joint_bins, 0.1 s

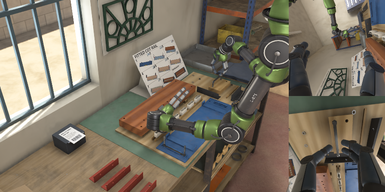R joints 27 11 96 18 -71 153, 552 -425 122, 0 0 -100, -100 1 0, 22, tips 0 -20 146, 12 19 147, -12 19 147. L joints 12 9 75 68 -87 -123, 518 78 200, -9 -97 24, 43 -25 -86, 126, tips 0 79 143, 12 -78 144, -12 -78 145. Torso joints 704. Base. Camera -137 1187 1033, 53 -66 -54, -79 -62 -2

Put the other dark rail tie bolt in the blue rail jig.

128 128 123 128 133 127 45 128 128 128 128 128 128 128 128 128 128 128 128 128 128 128 255 128 128 128 128 128 128 128 128 128 128 128 128 128
